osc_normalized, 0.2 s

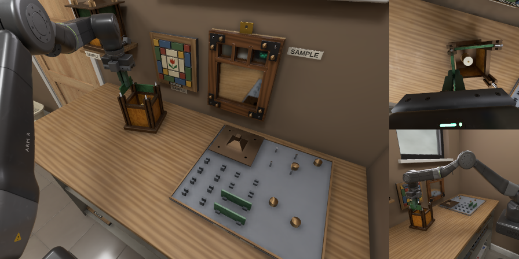R 687 388 198, 6 2 -100, 30 -95 0, 5. Base. Camera 187 -252 596, 64 40 -66, 51 -86 -3

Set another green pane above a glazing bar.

[-0.010, -0.002, -0.017, 0.000, 0.000, 0.000, 1.00, 0.000, 0.000, 0.000]
